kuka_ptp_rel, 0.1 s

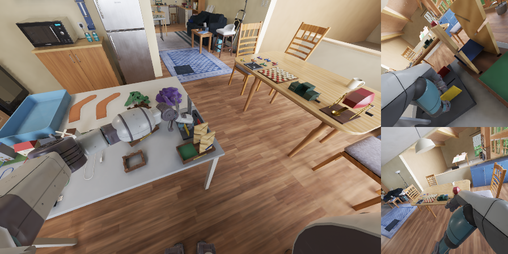R joints -14 55 86 138 71 -99 90, 338 -593 608, 73 31 -61, 36 -93 -5, 119, tips 21 -14 152, 30 130 154, 6 130 155. L joints 66 31 -76 87 66 -43 -27, 722 -20 54, 23 1 -97, -27 96 -5, 19, tips 21 -38 153, 30 -77 155, 5 -77 154. Torso joints 554. Base. Head -4 48. Camera 127 -6 731, 66 -5 -75, -8 -100 0

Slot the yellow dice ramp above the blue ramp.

L: GRIP(17.1)
L: SET_thumb({thumb_x 0.0, thumb_y -1.0, thumb_z 0.0})
L: SET_index({index_x 0.0, index_y 1.7, index_z 0.0})
